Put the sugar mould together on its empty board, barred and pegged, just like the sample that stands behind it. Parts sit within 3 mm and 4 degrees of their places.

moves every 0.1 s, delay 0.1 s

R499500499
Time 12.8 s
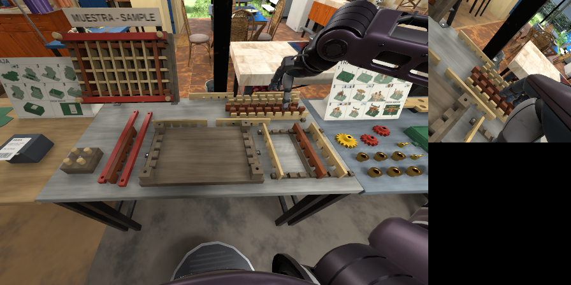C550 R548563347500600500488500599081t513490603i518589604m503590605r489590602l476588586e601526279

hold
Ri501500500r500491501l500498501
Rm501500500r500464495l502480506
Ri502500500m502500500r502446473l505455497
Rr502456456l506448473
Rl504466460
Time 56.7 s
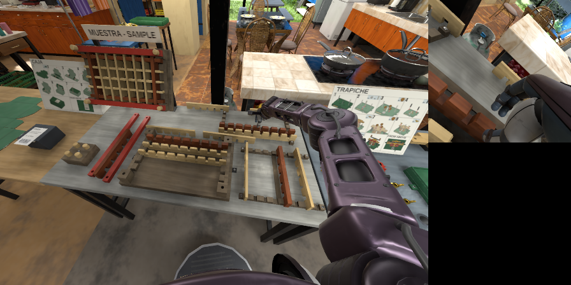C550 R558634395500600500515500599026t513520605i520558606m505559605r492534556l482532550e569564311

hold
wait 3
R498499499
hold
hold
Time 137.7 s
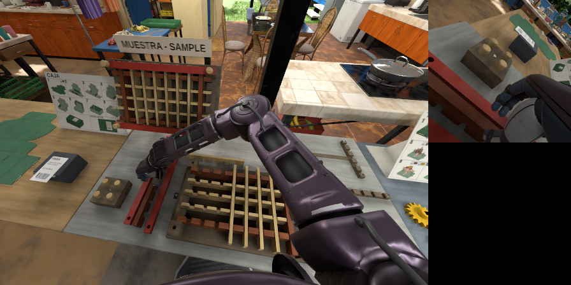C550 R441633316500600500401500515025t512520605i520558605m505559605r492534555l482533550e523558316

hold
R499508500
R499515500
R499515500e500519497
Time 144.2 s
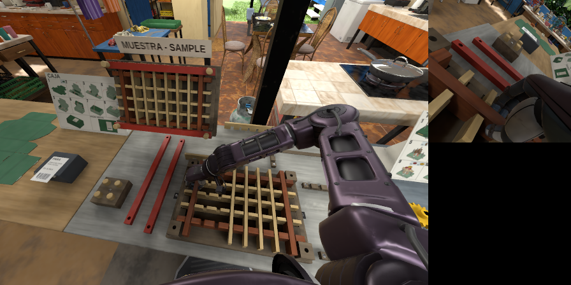C550 R484634308496600495401497512014t512527605i520553605m505553605r491536547l482535543e569561312

R500497499t500492500i500507500m500506500r500500503l500500502
R500485499t500495500i500503500m500504500r500499503l500499502
R500475500500501500500r500498506l501498505
R503475503500506499500r500500504l500499503
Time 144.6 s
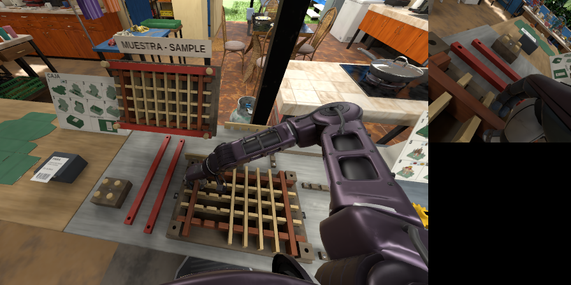C550 R484630308496600495401497513026t512520605i520559605m505559605r491535549l482534544e569559312

R506481506500511499500m500499500r500500503
R509489509500516499500r500500502l500500501
R510495510500518499500r500500502l500500501
R511499511500519499500
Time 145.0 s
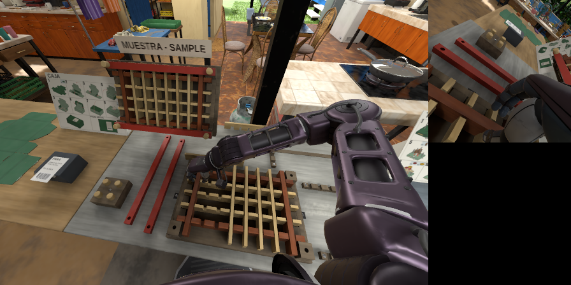C550 R488623312497600495406498533025t512520605i520558605m505558605r491534554l482533548e575558309

R512500511500519499500r500500501l500500501
R512500511501519499500l501500501
R512500511501520499500r500499501e509507494
R512501511500519499500l501500501e507505495
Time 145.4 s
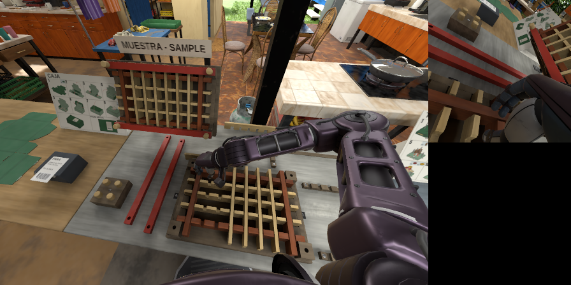C550 R493623316497600497416499555025t512520605i520558605m505558605r491534555l482533549e579561307

R513501513500519499500e506505495
R513501513501519499500e505505496
R512500513501519499500
R511500513501520499500
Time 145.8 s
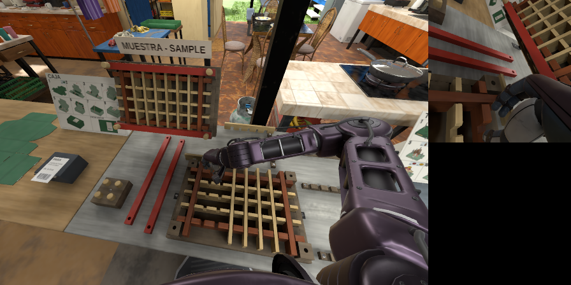C550 R498624322497600498435500576025t512520605i520558605m505558605r491534556l482533549e581564305

R510500514500520499500
R508501514500519499500
R507501513500519499500
R507501514501519498500
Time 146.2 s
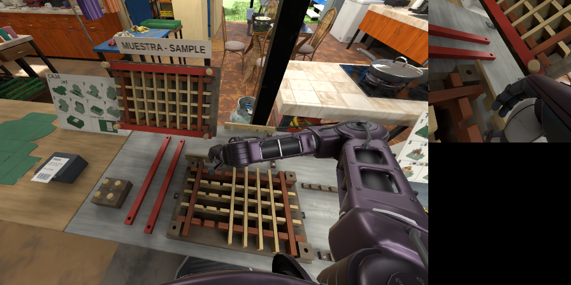C550 R503624328497600498458500591025t512520605i520558605m505558605r491533556l482533549e581566305

R506500515501519498500e490496507
R504500516500519499500e484486511
R502500518500520499500e482481513
R501500519501519499500e478481513
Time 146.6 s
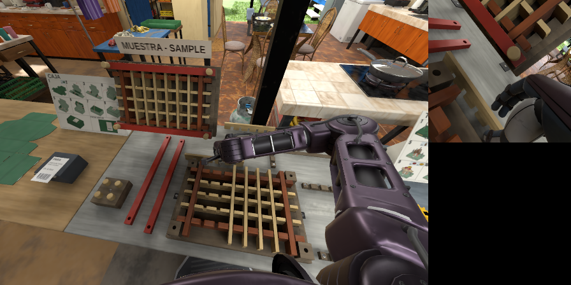C550 R505625336498600499489501599025t512520605i520558605m505558605r491533556l482533549e575562309

R500502519501519499500e477484512
R500507518500516499500e477489510
R499513515500512499500e479495508
R499520510500507499500e482501506
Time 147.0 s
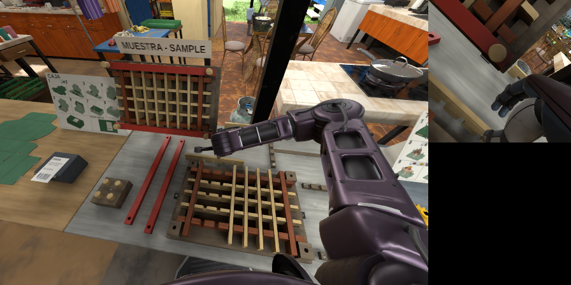C550 R506627343499600500511500599025t512520605i520558605m505558605r491533556l482533549e568558313

R499524505e489508503
R500516501
R500506500
R499500499
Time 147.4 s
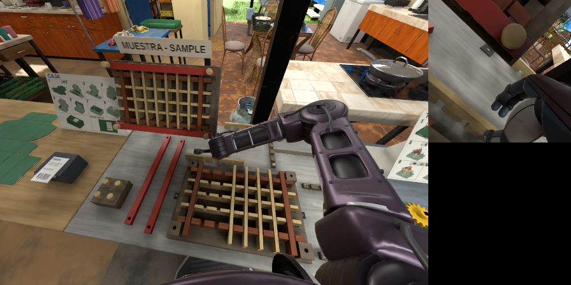C550 R506634345500600500515500599025t512520605i520558605m505558605r491533556l482533549e563560314

hold
hold
hold
R499507499
R499515499
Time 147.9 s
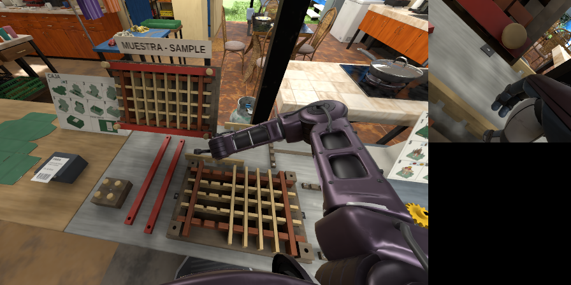C550 R506636345500600500514500599025t512520605i520558605m505558605r491533556l482533549e563561314

R499516499
R499511500501501500500
R499505499
hold
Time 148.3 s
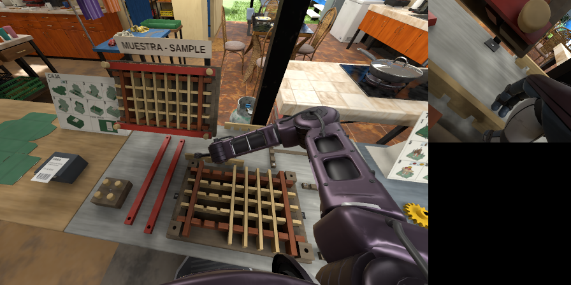C550 R506641345500600500515500599025t512520605i520558605m505558605r491533556l482533549e562564314

hold
Rt500506500i500496500m500495500
hold
Ri500496500m500495500
Rt500505500i500496500m500495500
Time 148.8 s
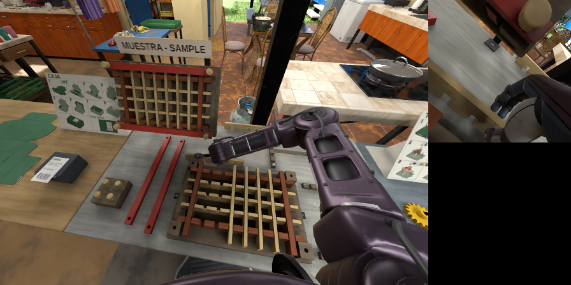C550 R506641345500600500515500599017t512525605i520555605m505554605r491533556l482533549e562564314

Rt500505500i500496500m500495500
Rt500505500i500495500m500495500
Rt500505500i500495500m500495500
Rt500501500i500495500m500500499
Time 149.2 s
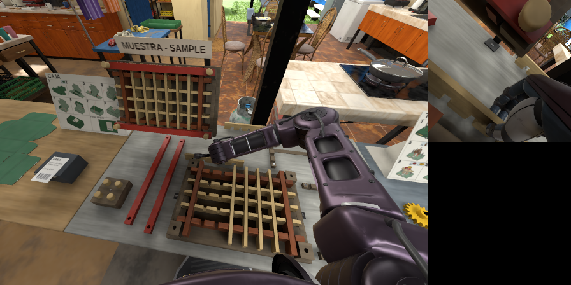C550 R506641345500600500515500599008t512529605i520550605m505549606r491533556l482533549e562564314

Rm500500499
Rt501507497i499499499m500497498
Rt501513496i499497498m500494498r500500498l500500499
Rt502514495i499496498m500493498l500500498
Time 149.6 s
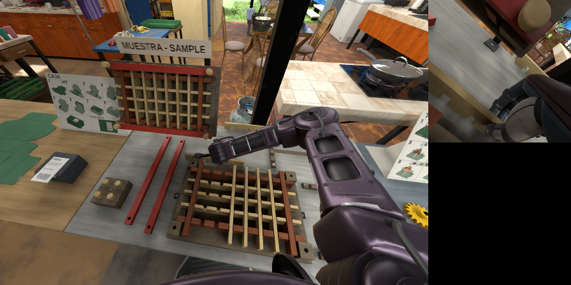C550 R506640345500600500515500599007t512529605i520548606m505549605r491533556l482533549e562564314

R499493499500500502500t501512496i499495498r500500497
R500482498501500505500l501500498e511489498
R500469496501500505500r500500498l501500498e513480498
R499460493r500500498e508469500
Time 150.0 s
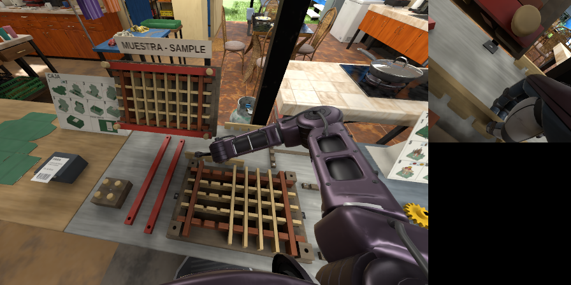C550 R506637345497600501515500599006t513530604i520549605m506548606r491533553l482533547e564562313

R497459490500498501500e504465500
R496463486500497500500r500500498l500500498
R496472485500493500500
R497485486500487500500
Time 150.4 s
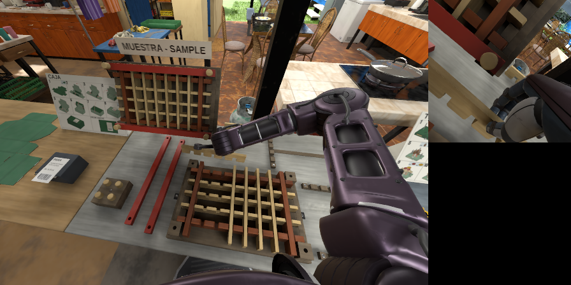C550 R505622341494600501512499599006t513530604i520549605m506548606r492533551l482533545e568550313

R496492488500482500500m499493497r500501498l500501499
R496496487500481500500
R495496485500481500500
R495497484500481500500
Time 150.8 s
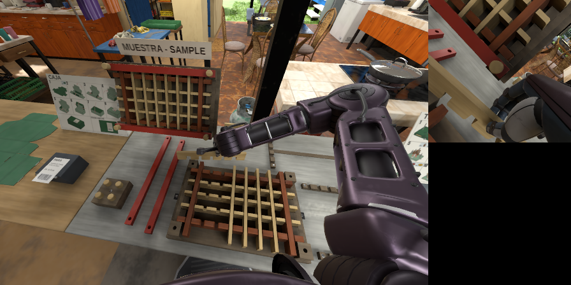C550 R504619336494600500491499600006t513530604i520549605m506548606r492534549l482534544e571548311

R495499483500481500500r500501499l500501499
R495500484500481500500
R495499485499482500500
R495499485499482500500
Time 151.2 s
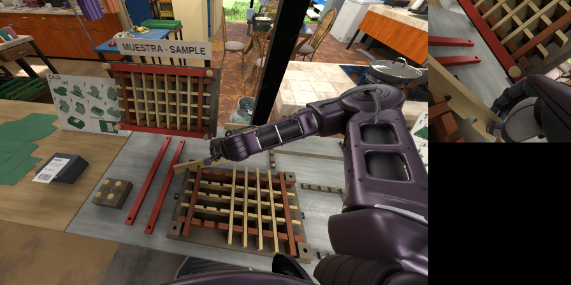C550 R502618329494600498461499592006t513530604i520549605m505548606r492535548l482535543e576547309

R495499485500481500500
R495500485500481500500r500501499
R495500484500481500500e502491497
R495499485500482500500e503492497
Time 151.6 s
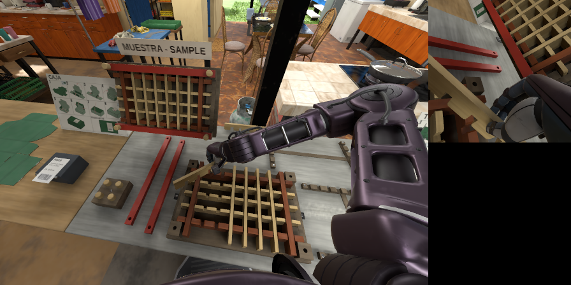C550 R500618324495600497440500580006t513530604i520549605m505548606r492535548l482535543e578547307

R495499485500482500500e500491498
R495499485500481500500e499490499
R495500485500481500500e500492499
R495499485499482500500e500496499
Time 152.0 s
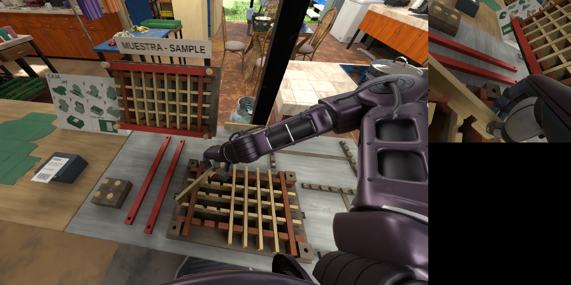C550 R499617318496600496421499562006t513530605i520549605m505548606r492536547l482535543e578542307

R496500484499481500500t500511497e501498499
R495500484500481500500e500499500
R495501485500481500500e497497501
R495502486500481500500e492493503
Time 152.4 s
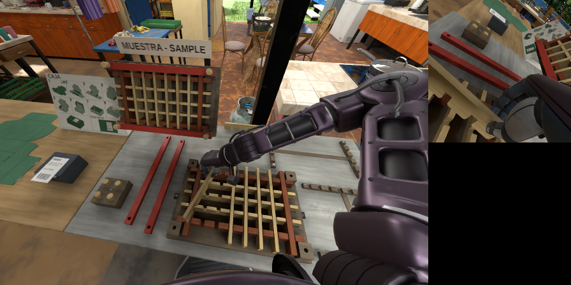C550 R497617311497600495408500538006t512530605i520549605m505548606r492536547l482535543e578541307

R496505489500485500500e494498503
R496510491500489500500e496508504
R497510493500493500500e499512503
R499505496e500507501
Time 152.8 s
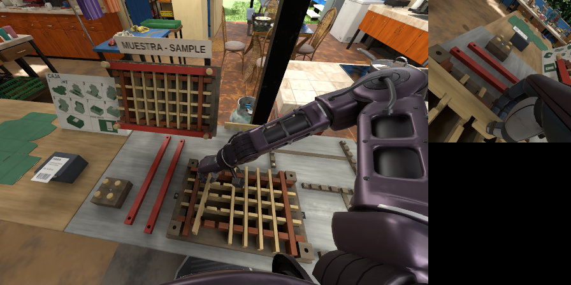C550 R495620307499600494401499516006t512530605i520549605m505548605r492536547l482535543e576542308

Re502503499
Ri499496499m499493496
hold
hold
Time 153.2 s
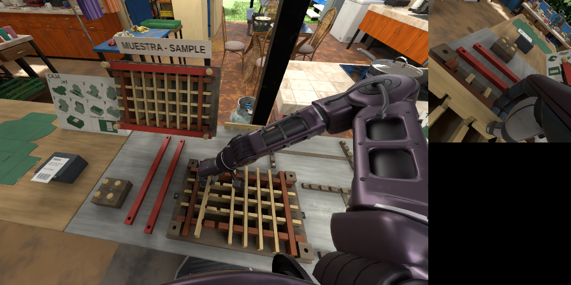C550 R496621306499600494401499514006t512530605i520549605m505548605r492536547l482535543e576543308

R498503501499498500500
R497506502499496501500e497503502
R498511502499497501500e501512501
R499515501498499501500e502517501
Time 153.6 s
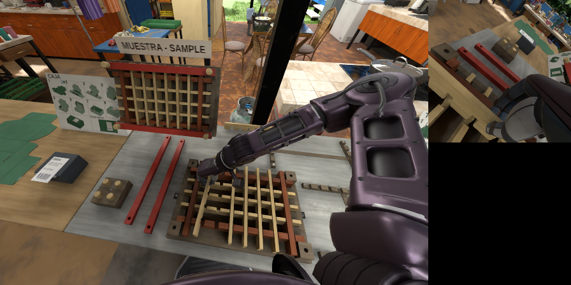C550 R495622307498600493401499511006t512530605i519549605m505547605r492536547l482535543e575544309

R500515500e503518500
R499512499e501517500
R499507499e501509500
Rt499511496e500502500
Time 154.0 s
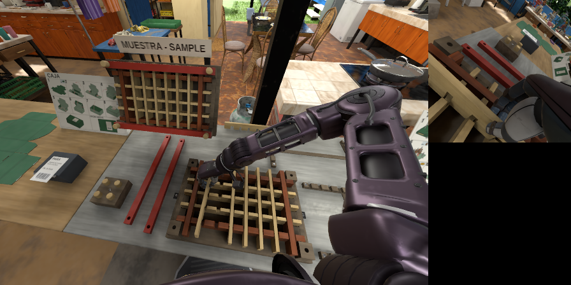C550 R495627307498600492401498511006t512530605i519549605m505547605r492536547l482535543e576549309

Re502503499
hold
R500500500
hold
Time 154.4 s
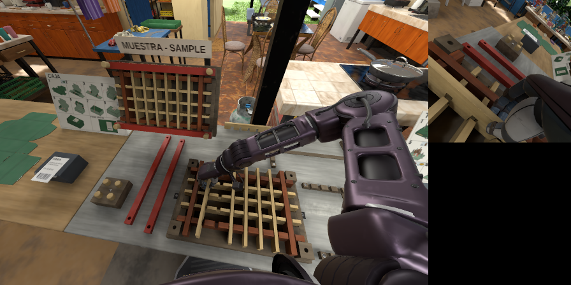C550 R495628307497600492401498511006t512530605i519549605m505548605r492536547l482535543e576551309

hold
R499496500498498499500e495491502
R499493500496496499500e492486503
R499498501e495493502
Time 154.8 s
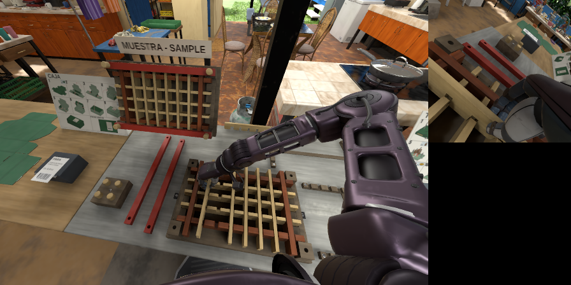C550 R495628307498599490400499509006t512530605i519549605m505548605r492536547l482535543e575548310

R499506500e498505501
R499506499e501508500
R499502499
R499500499
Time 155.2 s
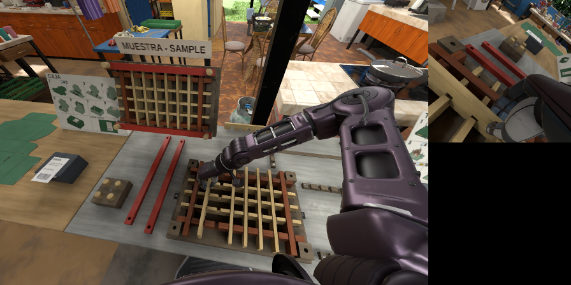C550 R495629307499599488400499507006t512530605i519549605m505548605r492536547l482535543e575550310

hold
hold
R499503498501500499500
R499507497502500499500
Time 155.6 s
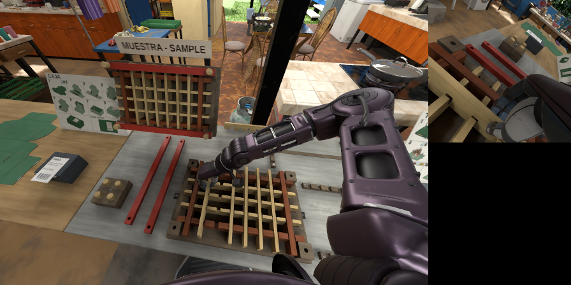C550 R495629307499599488400499507006t512530605i519549605m505547605r492536547l482535543e575550310

R499510497503500499500
R499511498503500500500
R499507499
hold
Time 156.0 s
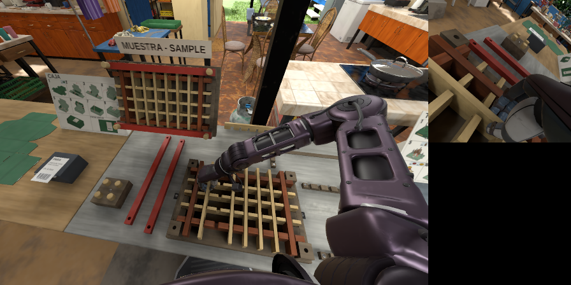C550 R495633306500600491400500507006t512530605i519549605m505547605r492536547l482535543e575555310

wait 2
R499500499t499506498i500498499m500497498
R499501499t500501500i500500501m500499500
Rt500498500i500502500m500502500
R500498499t500496500i500504500m500504500
R500487499t500494499i500507499m500507500r500500501l500500501
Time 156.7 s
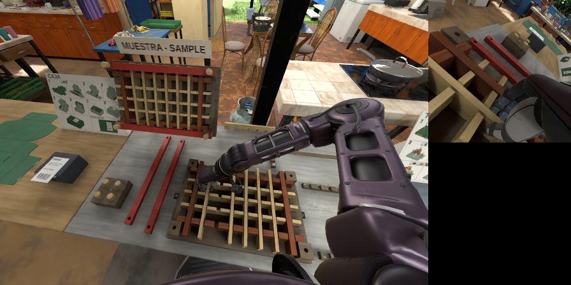C550 R495634307499600492400500507008t512528605i520550606m505548605r492536547l482535543e575556310

R500475500i500505500r500497503l500500503
R505474507500505499500t501497500r500498505l500499503
R511480515500512499500r500499503l501498505
R517490521501516499500r500500502
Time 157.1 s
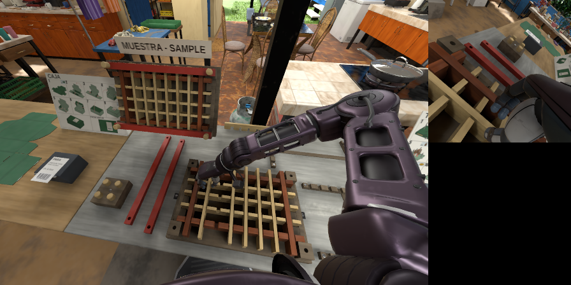C550 R496626308500600492400500510020t512523604i520556605m505555605r492534550l482535545e577550308

R520497525501518499500t500501500i500499500r500501503l500500502e519500488
R520500527501519499500l500500501
R519500527501519499500r500501503l500500501
R520501527501519499500r500500502
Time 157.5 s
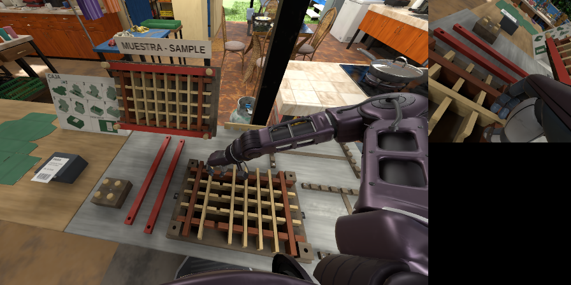C550 R504624318499600493406501534019t513523605i520555606m505555605r492534553l482534548e585549304

R519500526501519499500
R519500527501519499500l500499501
R518500526501519499500
R517501526501519499500
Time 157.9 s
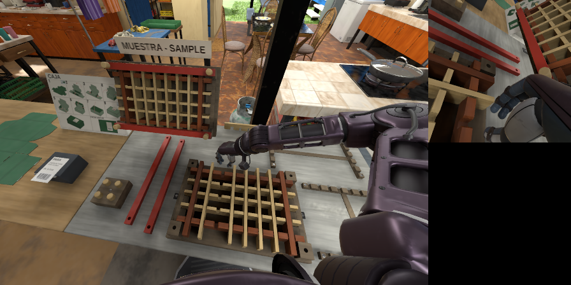C550 R513624331498600494421502561019t513524605i520555606m505555605r492534555l482533550e591552299

R516501527501519499500
R517500529501519499500
R517500530501518499500
R519500535501519499500e497499503
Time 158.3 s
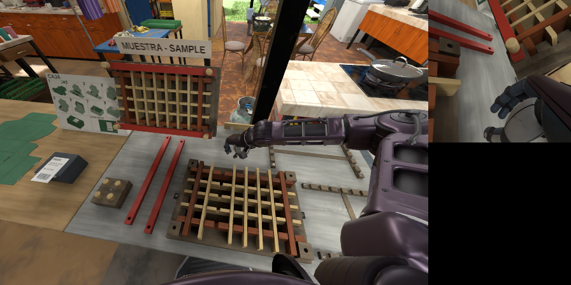C550 R520624341498600496438502578019t513524605i520555606m505555605r492534555l482532550e591554298

R520500540501519499500e494499505
R520500544502519499500e489500509
R519500545502518499500
R518500546501518498500
